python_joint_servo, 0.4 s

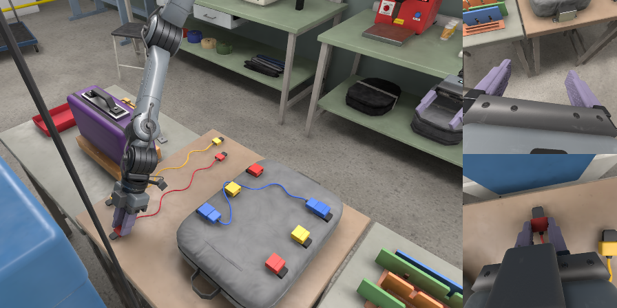R joints 7 33 -21 59 -8 -38 68, 491 -502 20, 41 -31 -86, -61 -79 0, 29. L joints -46 100 -49 115 38 19 -147, 186 382 220, 46 -60 -66, -85 -50 -13, 94. Torso joints 644. Base. Camera 982 -167 747, -74 -5 -67, -7 100 0
right.servo_j([0.131, 0.572, -0.369, 1.035, -0.134, -0.666, 1.191])
right.gripper.move(0.029)
left.servo_j([-0.795, 1.751, -0.854, 2.007, 0.660, 0.338, -2.569])
left.gripper.move(0.094)
torso.move(0.644)
base.move(0.000, 0.000, 0.000)

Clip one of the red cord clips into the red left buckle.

right.servo_j([0.071, 0.652, -0.370, 1.263, -0.244, -0.729, 1.201])
right.gripper.move(0.000)
left.servo_j([-0.795, 1.752, -0.854, 2.007, 0.661, 0.338, -2.568])
